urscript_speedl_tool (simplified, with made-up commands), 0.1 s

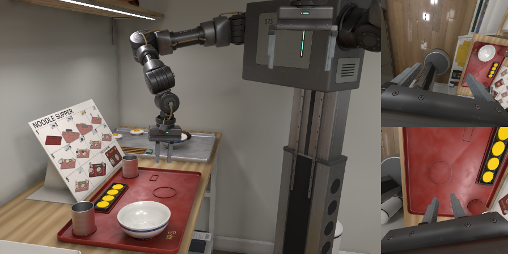R -88 415 1071, -6 100 -2, -98 -6 -21, 30. L 243 50 732, 0 100 0, -97 0 23, 110. Base. Camera 1324, 1 26 96, 100 -2 0

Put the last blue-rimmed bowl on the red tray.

right: speedl(in_tool([-0.226, -0.014, -0.003, 0.11, 0.00, 0.38]), a=5)
right: rq_move(186)
left: speedl(in_tool([0.000, 0.000, 0.000, 0.00, 0.00, 0.00]), a=5)
left: rq_move(0)
set_base([0.000, 0.000, 0.00])
